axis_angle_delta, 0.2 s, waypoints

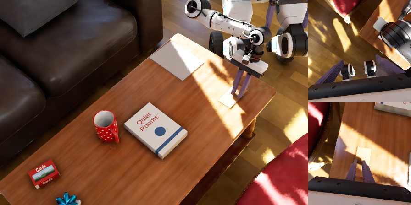R 507 -232 468, 25 -24 -94, -70 -72 0, 20. L 368 -52 684, 0 0 -100, 0 -100 0, 128. Camera 1390 -544 1653, -59 -1 -81, 5 100 -5

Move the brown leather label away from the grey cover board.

right position: 0.1 0.3 -0.5; rotation: 0.66 0.02 0.75 0.3; gripper: 2.0
left position: 0.0 0.0 0.0; rotation: -0.12 0.99 0.01 0.1
